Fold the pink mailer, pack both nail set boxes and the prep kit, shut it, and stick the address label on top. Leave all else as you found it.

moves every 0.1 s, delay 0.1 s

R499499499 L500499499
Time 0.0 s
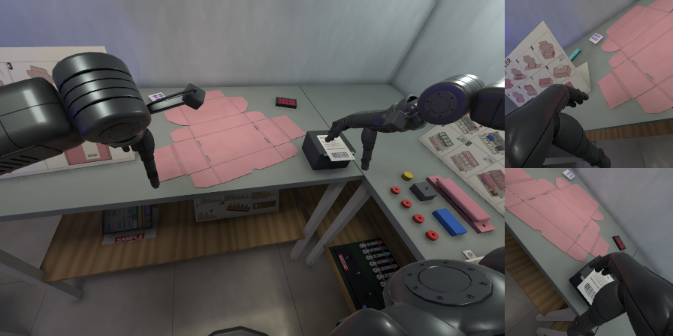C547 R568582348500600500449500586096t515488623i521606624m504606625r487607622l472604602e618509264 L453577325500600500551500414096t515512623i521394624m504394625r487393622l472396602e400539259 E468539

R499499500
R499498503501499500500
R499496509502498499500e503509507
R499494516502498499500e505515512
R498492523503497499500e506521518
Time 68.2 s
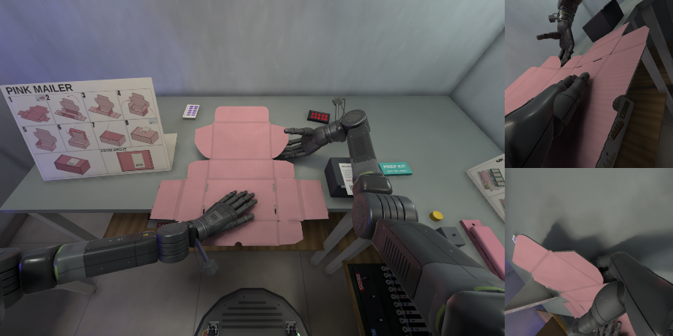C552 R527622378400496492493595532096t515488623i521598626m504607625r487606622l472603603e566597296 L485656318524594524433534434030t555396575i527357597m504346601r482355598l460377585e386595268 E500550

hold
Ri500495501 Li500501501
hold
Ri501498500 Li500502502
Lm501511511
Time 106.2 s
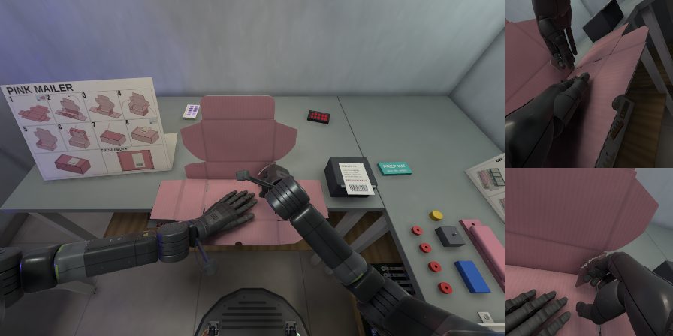C552 R508635340475595521536489593035t515521624i521570626m504572626r487573622l473575609e567623258 L485656319524594524433534434029t555396575i527357598m504347602r482355598l460377585e386595269 E500550

R485512514507510493500i500502500e475500508 Li501499497r501500500
R493506507503504496500i500502499 Li501498496
Li501497495m501514513
R501501500500500500500t500496501i500502500 Li500497494
Rt500495501 Li500497493
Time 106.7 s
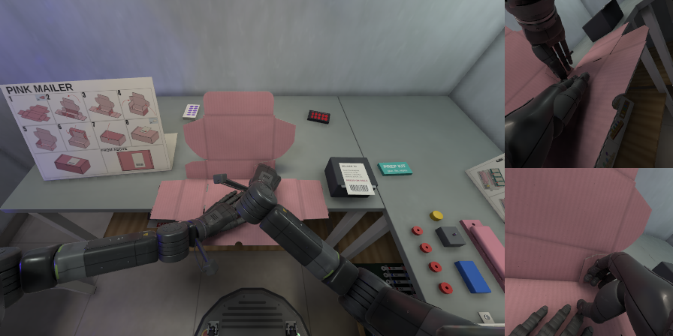C552 R504638345487594530545478587032t515524624i521571624m504572626r487573622l473575609e559623262 L485656318524594524433534434030t555396575i527356596m504347602r483355597l460377585e386595268 E500550

Ri499502501 Li500497493
Rt500494500 Li500499498
Li500502503r500501501
Rt500493500 Li500502503
Rt500493501 Li500503505m501515515
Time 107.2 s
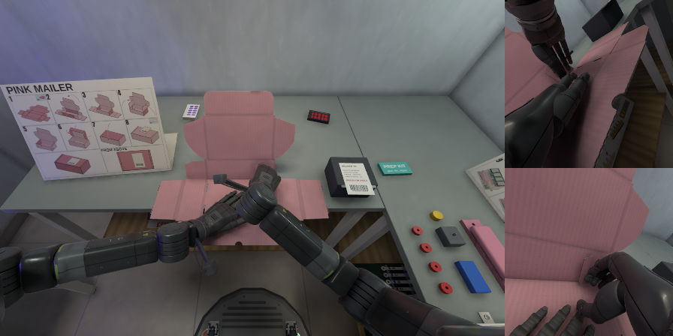C552 R504638345487594531545478587033t515524624i520572625m504572626r487573622l473575609e559623262 L485656318524594524433533434031t555396575i527354593m504346601r483355597l460377585e386595268 E500550

Rt500492501
Ri501502500
Rt499492501 Lm501515514r499502501
Rt499491501 Lm501514514
Lm501514513r499501501
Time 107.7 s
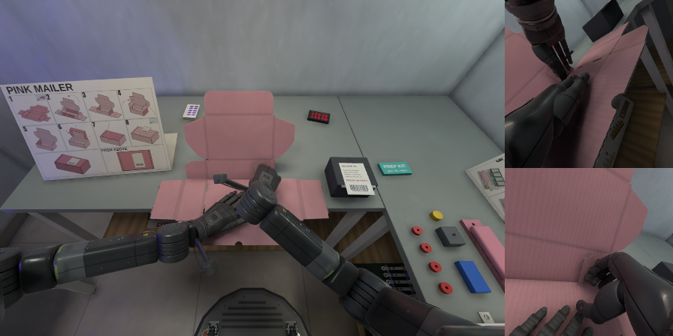C552 R504638345487594531545478587034t515523624i521573625m504572626r487573622l473575609e559623262 L485656318524594524433534434030t555396575i527356596m505346602r482355597l460377585e386595268 E500550

Rt499491501 Li499501501r500502502
R500502500t499491501i500501500 Lm501513513
Li499501500m501514513r500502503
R504498496497497502500t499491501 Li500501500
R512492488494491507500t499490501e527498498
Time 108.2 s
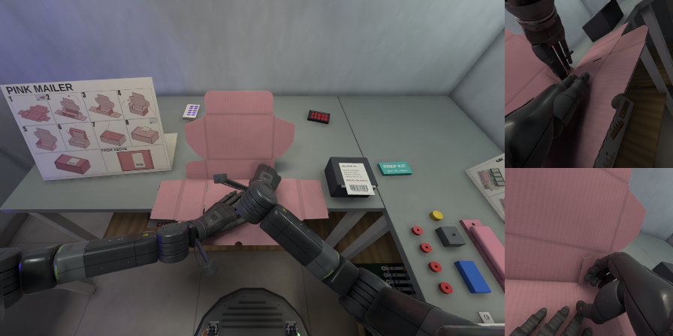C552 R504638345486594530544479587035t516522624i521573625m504572626r487573622l473575609e559623262 L485656318524594524433534434030t555396575i526356596m505346602r482355597l460377585e386595268 E500550

R521489484491487509500i500500501e541495496 Li500501501r500501501
R527490485490485510500e544493495 Li500499500r500501501
R529491489490481508500t500504500
R530494493490477505500t500507500i500499500 Li500501501m500515513
R527491498493478503500t500507499 L496496498496499503500
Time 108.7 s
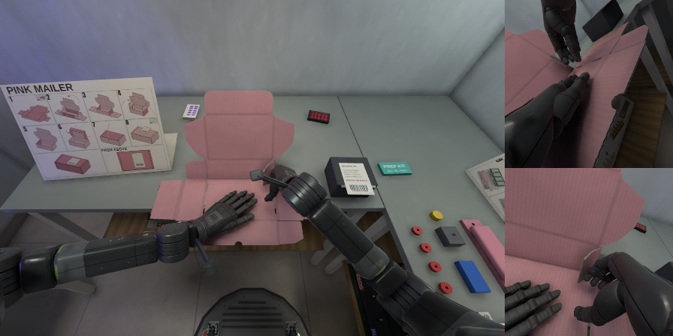C552 R515633337467594508520499598042t515515625i521573626m504572626r487573622l473575609e578620260 L485656319524594524433534434031t555396575i527355596m504346601r482355597l460377585e386595268 E500550

R521485502497482502500t500504499 L490478497497498502500i500501500
R513480503500487501500 L481466497499495501500i500499500m500514512e481475498
R509478502500491500500t500501500 L472463496501492499500m500505504r500499499e476474487
R505478500500495500500 L466465494503491497500m500491493e474474477
R503477500500497500500 L464466494504491497500i500501501m500489491e474474472
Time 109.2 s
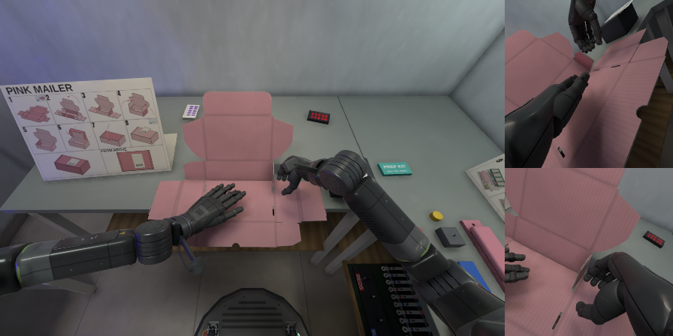C552 R523625336465593495494503600036t515521624i521572626m504572626r487573622l473575609e593611263 L476642317522594526439534428023t555396575i527356596m505361615r482356598l460377585e378587266 E500550

R501477500 L465467495504491497500m500490491e477472471
R501477501 L465467495504490497500m500493493e478468471
R501482500 L474474496503492498500i500501500
L488488498
Li500501500
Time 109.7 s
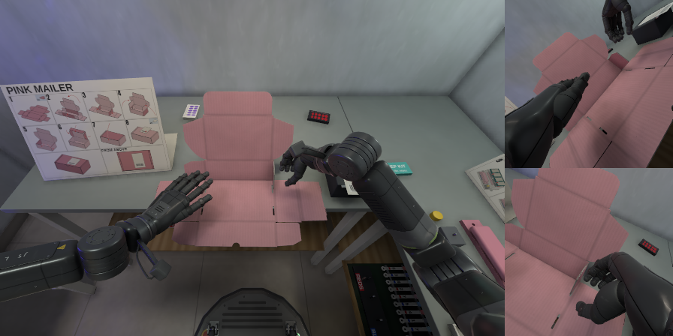C552 R524614336465593494492503600036t515521624i521572626m504572626r487573622l473575609e594608269 L459626315522591536453542422028t555396575i526360601m505347602r482355598l460377585e367572252 E500550

Li501496495
hold
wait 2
Li500497496
hold
hold
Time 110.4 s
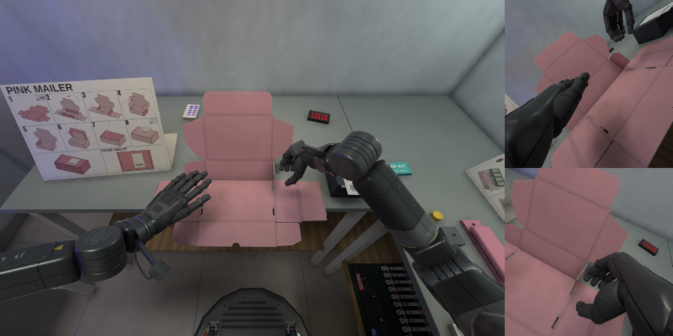C552 R524614336465593494492503600036t515521624i521572626m504572626r487573622l473575609e594608269 L459626315522591536453542422028t555396575i527359601m505347602r482355598l460377585e366571251 E500550

B496502500
B485508500
L500499499 B472515499
B464518499
L497498495501500499500 B464518500
